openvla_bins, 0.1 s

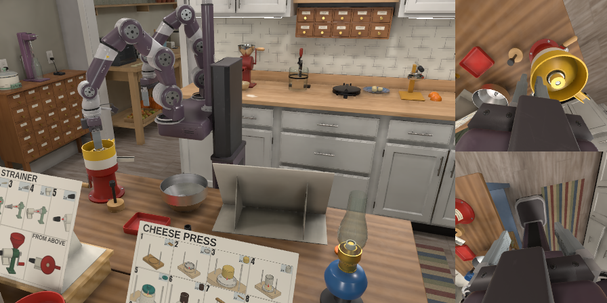R -391 -261 1810, 2 92 40, 33 -39 86, 94. L -522 -28 1420, 3 92 40, -43 -35 83, 19. Base. Camera 1588, -1 -91 -40

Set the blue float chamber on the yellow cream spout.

128 128 128 128 128 128 255 121 131 115 128 120 125 159 128 128 128
